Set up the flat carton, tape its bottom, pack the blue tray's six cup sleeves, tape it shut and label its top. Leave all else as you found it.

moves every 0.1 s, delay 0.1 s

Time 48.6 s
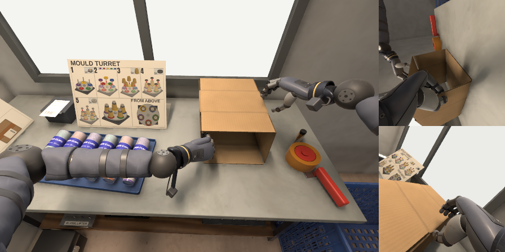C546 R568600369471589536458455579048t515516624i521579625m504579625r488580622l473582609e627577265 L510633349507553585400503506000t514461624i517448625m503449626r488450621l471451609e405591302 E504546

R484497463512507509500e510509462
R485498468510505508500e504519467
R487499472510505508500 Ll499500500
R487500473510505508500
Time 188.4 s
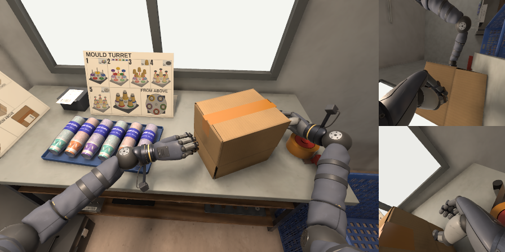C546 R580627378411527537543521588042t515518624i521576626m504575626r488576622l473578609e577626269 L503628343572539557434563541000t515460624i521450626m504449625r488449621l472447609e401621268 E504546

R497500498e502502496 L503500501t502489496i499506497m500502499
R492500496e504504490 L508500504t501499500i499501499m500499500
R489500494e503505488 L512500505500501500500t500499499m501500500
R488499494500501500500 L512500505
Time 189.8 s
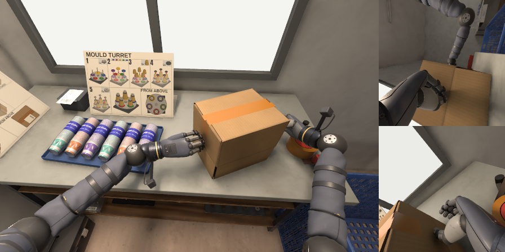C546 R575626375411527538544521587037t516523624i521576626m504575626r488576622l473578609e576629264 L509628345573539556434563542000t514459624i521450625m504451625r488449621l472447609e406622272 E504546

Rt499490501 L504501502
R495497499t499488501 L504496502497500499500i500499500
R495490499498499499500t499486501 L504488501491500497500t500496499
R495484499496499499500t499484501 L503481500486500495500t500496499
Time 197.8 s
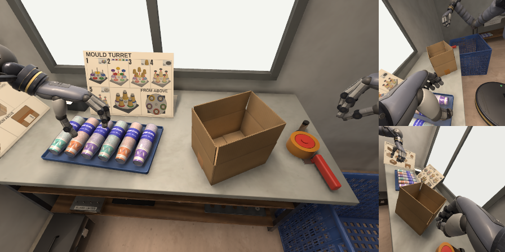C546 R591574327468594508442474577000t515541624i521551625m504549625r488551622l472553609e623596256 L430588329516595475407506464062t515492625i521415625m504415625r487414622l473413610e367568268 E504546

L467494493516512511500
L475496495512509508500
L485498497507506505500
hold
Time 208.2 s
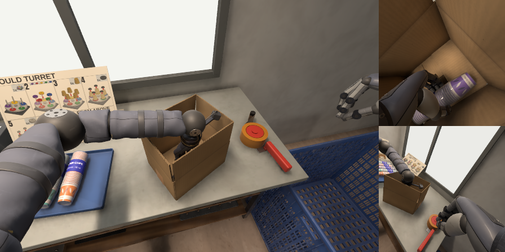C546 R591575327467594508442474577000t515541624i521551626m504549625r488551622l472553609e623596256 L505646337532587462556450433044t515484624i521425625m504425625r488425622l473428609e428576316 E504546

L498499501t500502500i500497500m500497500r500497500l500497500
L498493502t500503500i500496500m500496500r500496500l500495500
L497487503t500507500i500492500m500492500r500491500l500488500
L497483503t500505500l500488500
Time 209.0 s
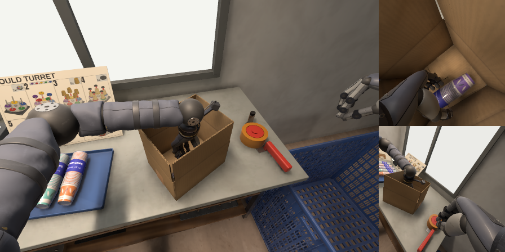C546 R591575327467594507442474577000t515541624i521551626m504549625r488551622l472553609e623596256 L503635339532587462556450434062t515492625i521415625m504415625r487414622l473414609e425571316 E504546

L497437503
L496435503501500501500l500499500
L493436502501501501500
L482443499502506501500
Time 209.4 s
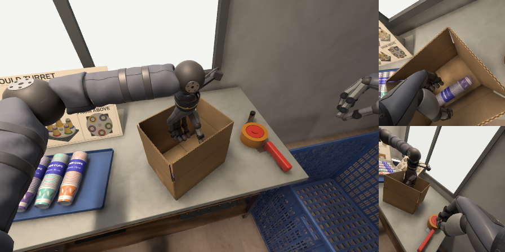C546 R591574327467594507442474577000t515541624i521551626m504549625r488551622l472553609e623596256 L501608341531588464557452433062t515492625i521415625m504415625r488414622l473412609e424557317 E504546

L469455496504512501500e470475489
L455475494504520499500
L444492492504526499500
L440501492504528498500
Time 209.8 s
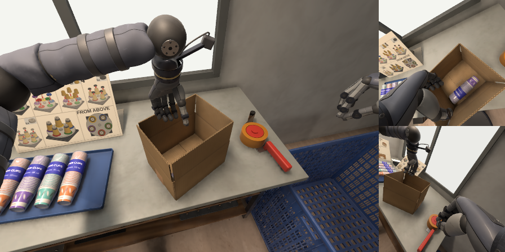C546 R591574327467594507442474577000t515541624i521551626m504549625r488551622l472553609e622596256 L488589339524590463544456421062t515492625i521415625m504415625r488414622l473412609e411547313 E504546

L441501492504529498500
L442501491505529499500e447507458
L442501491505529499500
L442502491504529499500
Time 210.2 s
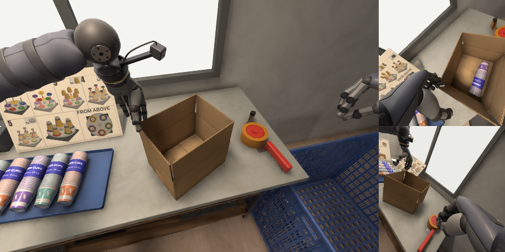C546 R591574327467594507442474577000t515541624i521551626m504549625r488551622l472553609e623596256 L462589335510592462505462408061t515491625i521415625m504415625r488414622l473412609e386551296 E504546

L443504491504528498500
L447508492505528498500
L450512492505529499500
L454517492504529499500
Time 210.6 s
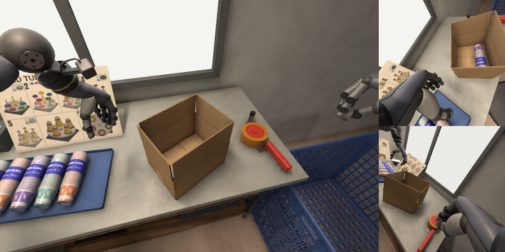C546 R591574327467594507442474577000t515541624i521551626m504549625r488551622l472553609e623596256 L437591332497595468464469412061t515491625i521415625m504415625r488414622l473412609e370556275 E504546

L458521493504529499500
L461526494505529499500
L463530494505529498500
L465533493505529498500
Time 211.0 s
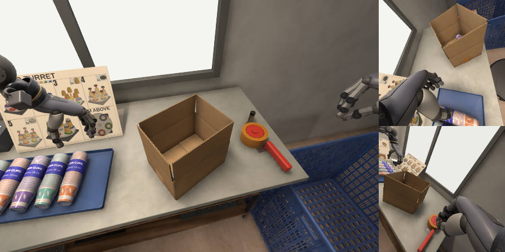C546 R591574327467594507442474577000t515541624i521551626m504549625r488551622l472553609e623596256 L417601329487597478429475434061t515491625i521415625m504415625r488414622l473412609e363558259 E504546

L466534493505529499500
L467535494505528499500
Rt500502499 L471536495504525499500
L481539497503517500500
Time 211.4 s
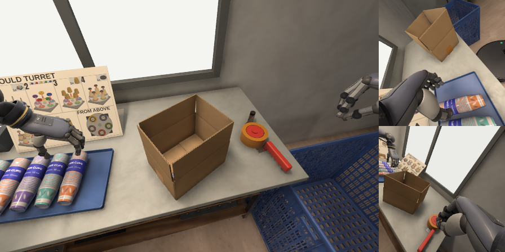C546 R591574327467594508442474577000t515541624i521551626m504549625r488551622l472553609e623596256 L402616327483598492407481468061t515491625i521415625m504415625r488414622l473412609e362559252 E504546

L492539499502508500500
L498533499
L499525500
L500513500
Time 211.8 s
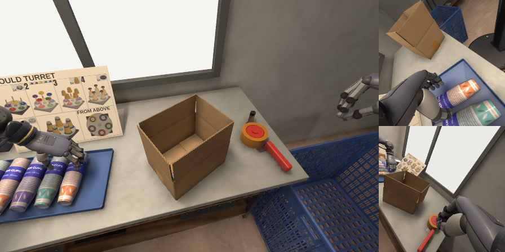C546 R591574327467594507442474577000t515541624i521551626m504549625r488551622l472553609e623596256 L396632326483599497403483483061t515491625i521415625m504415625r488414622l473412609e362561253 E504546

hold
Rt501503499
L500500500
L500501500500501500500
L501509499
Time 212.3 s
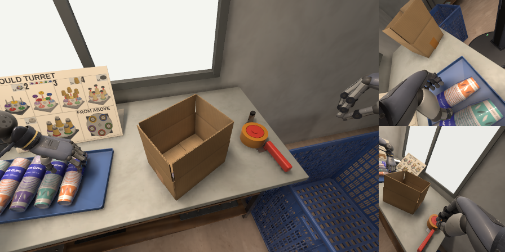C546 R591574327467594508442474577000t515541624i521551626m504549625r488551622l472553609e623596256 L396635326483598497403483483061t515491625i521415625m504415625r488414622l473412609e362562254 E504546

L502517499500502500500
L502520499
L502518499500501500500e501501506
L502515499
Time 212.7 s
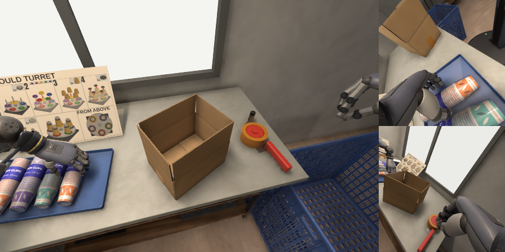C546 R591574327467594507442474577000t515541624i521551626m504549625r488551622l472553609e623596256 L397642326483598498403483485061t515491625i521415625m504415625r488414622l473412609e363563255 E504546

L501511500
L500507499
hold
hold
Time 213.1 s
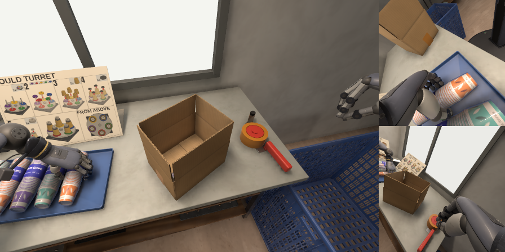C546 R591574327467594508442474577000t515541624i521551626m504549625r488551622l472553609e623596256 L397647325483598497403482486062t515492625i521415625m504415625r488414622l473412609e363564257 E504546

Lt500496500i500504500m500504500r500504500l500505500
Lt500489500i500512500m500512500r500512500l500513500
L500500500t500489500i500512500m500512500r500512500l500512500
Lt500494500i500504500m500511500r500511500l500506500
Lt500496499i500500499m500498499r500501500l499500500
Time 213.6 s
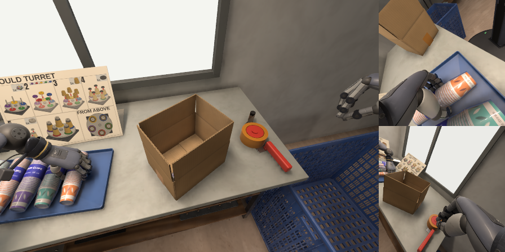C546 R591574327467594507442474577000t515541624i521551626m504549625r488551622l472553609e623596256 L397647325483598498403483486050t515488625i521422626m504423626r487423622l473423609e363564257 E504546

Lt500490499i500501499m500497499l500499500
Lt500487498i500503499m500498499
Lm500502500r500502499
L500501500t500489499i500508500m500505500l500502500
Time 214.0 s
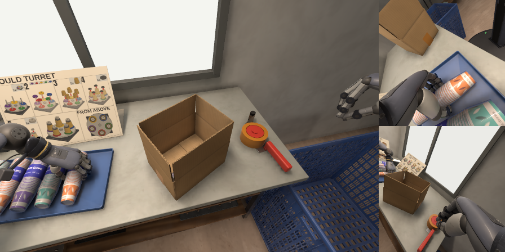C546 R591574327467594507442474577000t515541624i521551626m504549625r488551622l472553609e623596256 L397647325483598498403483486049t516485624i521422625m504421625r487423622l472424609e363564257 E504546

Lt499490499i500509499l500503500
L500499500
L500487500t499489499i500507499
L501473501m500503499
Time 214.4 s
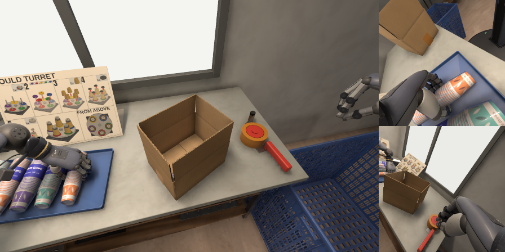C546 R591574327467594508442474577000t515541624i521551626m504549625r488551622l472553609e623596256 L397647325483598497403483486046t515484624i521423625m504423626r487424621l472426609e363564257 E504546

L504464501499496500500
L509461501498491500500
L517456504498484501500
L524450507497477502500
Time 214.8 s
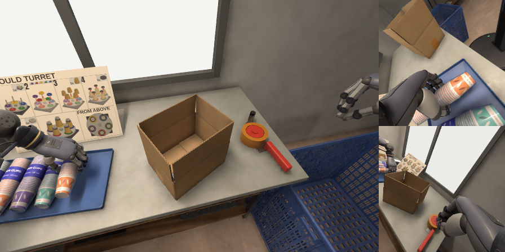C546 R591574327467594507442474577000t515541624i521551626m504549625r488551622l472553609e623596256 L399633326483598495404482479045t515484624i521424625m504423625r487424621l472427609e362561254 E504546

L527447507496474501500
L528448507496473501500
L529450507496473501500
L530453508496473501500
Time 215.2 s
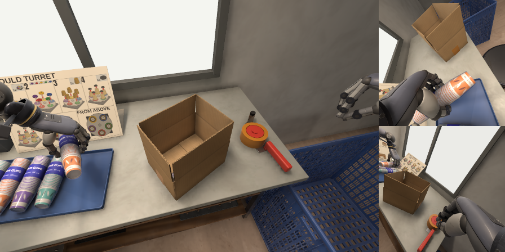C546 R591574327467594507442474577000t515541624i521551626m504549625r488551622l472553609e623596256 L411610328484598484418478447045t515484624i521424625m504423625r487424621l472427609e362559255 E504546

Re500500500 L533459508496473501500e508492527
L536466509496473501500
L540473510496473501500
L543480510496473501500
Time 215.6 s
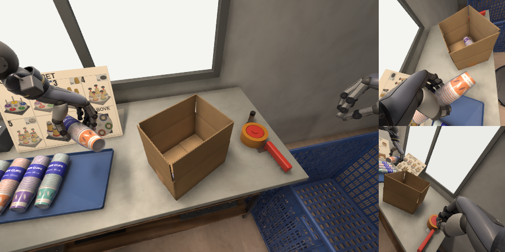C546 R591574327468594508442474577000t515541624i521551626m504549625r488551622l472553609e623596256 L425592332491596474446473420045t515484624i521424625m504423625r487424621l472427609e366556266 E504546

L546487511496472501500
L549492511496472501500
L552496511497473502500
L553499511497473502500e541488545
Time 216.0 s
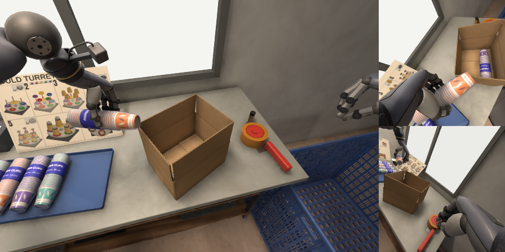C546 R591574327468594508442474577000t515541624i521551626m504549625r488551622l472553609e623596256 L443585335500595467479468408045t515484624i521424625m504423625r487424621l472427609e376552285 E504546

L553500511496473501500e544487541
L552499511496473501500e547487537
L552499511497473501500
L552501511497473501500
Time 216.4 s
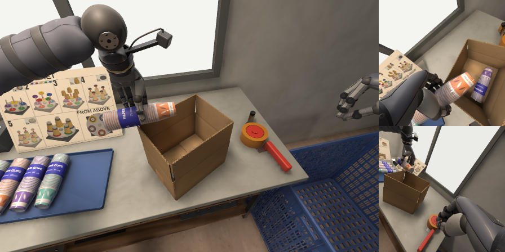C546 R591575327468594507442474578000t515541624i521551626m504549625r488551622l472553609e623596256 L470585341513593465523462410045t515484624i521424625m504423625r487424621l472427609e396547304 E504546

L551508510497475501500t501489498e553490523
L547517509497477501500e549491517
L531535507498486500500e530508511
L515552504499495499500e513523507
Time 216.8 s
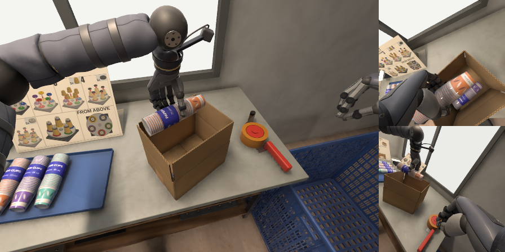C546 R591574327467594507442474577000t515541624i521551626m504549625r488551622l472553609e623596256 L492588345525591467555459427045t515484624i521423625m504423625r487424621l472427609e419543314 E504546

L503559503499499498500e503529504
L498558503
L497556503
L498555502
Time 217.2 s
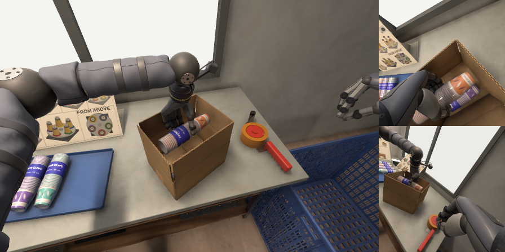C546 R591574327468594507442474577000t515541624i521551626m504549625r488551622l472553609e623596256 L496612347527590467558457430045t515483624i521423625m504423625r487424621l472427609e423555316 E504546

L498552502500500500500
L497548502499500499500
L498537501
L499526500
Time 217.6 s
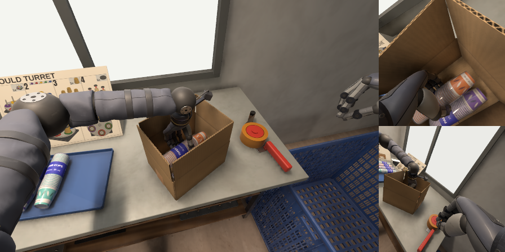C546 R591574327467594507442474577000t515541624i521551626m504549625r488551622l472553609e623596256 L495636348528590466557456431045t515483624i521423625m504423625r487424621l472427609e423568316 E504546

L500519499
L501515498
L501509499
L500503500
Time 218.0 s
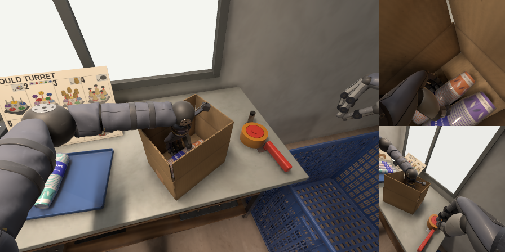C546 R591574327467594508442474577000t515541624i521551626m504549625r488551622l472553609e623596256 L495645348528590466557456431045t515483624i521423625m504423625r487424621l472427609e424573315 E504546

hold
hold
Lt500495500i500503500m500502500r500501500
Lt500499500i500500501m500500501r500500501
Lt500501500i500498500m500498500r500498500l500498500
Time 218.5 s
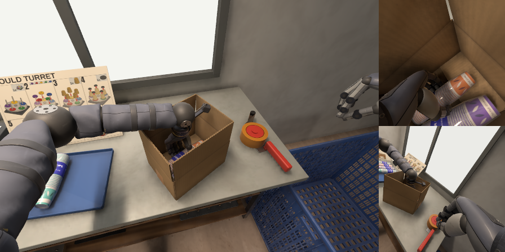C546 R591574327467594508442474577000t515541624i521551626m504549625r488551622l472553609e623596256 L496646348528590466557456431046t515485624i521424625m504424625r487425621l472427609e424573315 E504546

Lt500502500i500497500m500497500r500497500l500497500
L500500500t500503500i500496500m500496500r500496499l500495500
L500499500500499500500t500507500i500494500m500493500r500492500l500489500
L500499500t500506500i500495500r500493500l500489500
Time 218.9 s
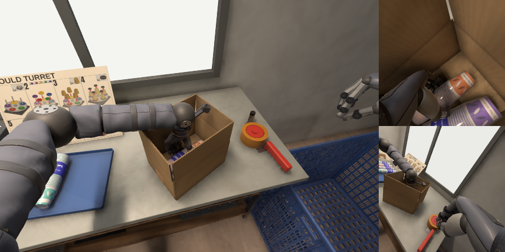C546 R591574327467594507442474577000t515541624i521551626m504549625r488551622l472553609e623596256 L495646348528590466557456431053t515487624i521419626m504420626r487421621l472422609e424573315 E504546

Lt500504500r500495500
Lt500501500
Li500499500
hold
hold
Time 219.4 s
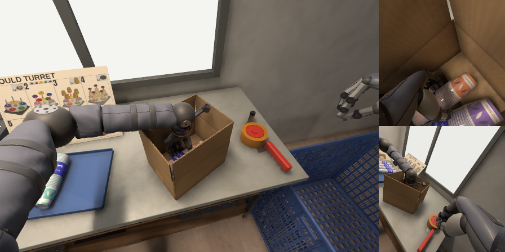C546 R591574327467594507442474577000t515541624i521551626m504549625r488551622l472553609e623596256 L495646348528590466558456431062t515492624i521415626m504415625r487414621l472412609e424573315 E504546

L499496501
L498489501
L499484501
L499482501
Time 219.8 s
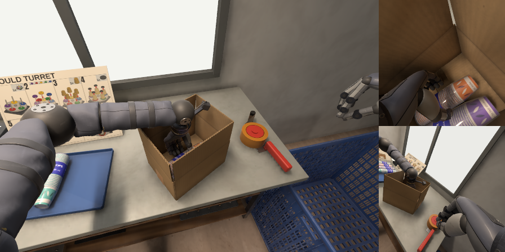C546 R591574327467594507442474577000t515541624i521551626m504549625r488551622l472553609e623596256 L495643349528590466558456431062t515492624i521415626m504415625r487414621l472412609e423572315 E504546

L500474499
L501459498e496477502
L503447497501500501500
L504439496
